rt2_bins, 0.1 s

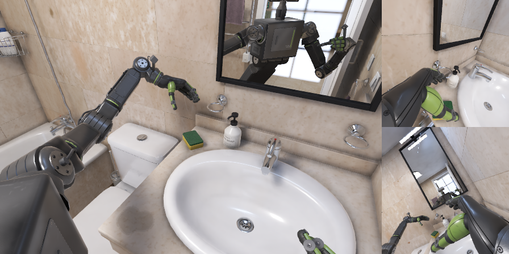R 383 -60 1173, -22 97 -13, 87 25 42, 96, tips 15 -12 123, 21 106 124, 4 106 125, -13 107 122, -28 104 102. L 439 609 1073, 25 -65 -72, -95 -31 -5, 90, tips 15 6 124, 21 -100 125, 4 -99 125, -12 -100 122, -28 -99 105. Camera 243 -158 1492, 22 80 -56, 96 -28 -1

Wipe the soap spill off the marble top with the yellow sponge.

0 128 128 128 128 128 128 0 128 128 128 128 128 128 128 128 128 128 128 128 128 128 128 131 134 113 136 126 118 16 128 128 128 128 128 128 128 128 128 128 128 128 128 128 128
